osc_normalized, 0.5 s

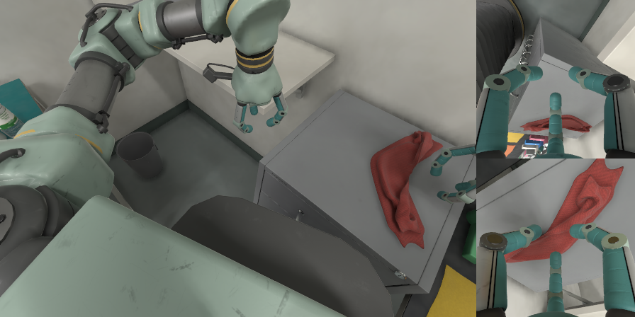R 456 -296 948, 6 13 -99, -25 96 11, 43, tips 0 -29 146, 26 15 147, -25 15 147. L 418 126 1000, 14 -6 -99, 78 62 8, 40, tips 0 28 147, 24 -14 147, -24 -14 146. Base. Camera 91 29 1341, 51 23 -83, 41 -91 0

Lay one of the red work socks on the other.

[-0.283, 0.069, -0.011, -0.131, -0.019, 0.531, 0.40, 0.000, 0.000, 0.000, 0.000, 0.000, 0.000, 0.000, 0.000, 0.000, 0.004, 0.005, 0.002, 0.002, -0.004, 0.011, 0.44, 0.000, 0.000, 0.000, 0.000, 0.000, 0.000, 0.000, 0.000, 0.000, 0.000, 0.000, 0.000]
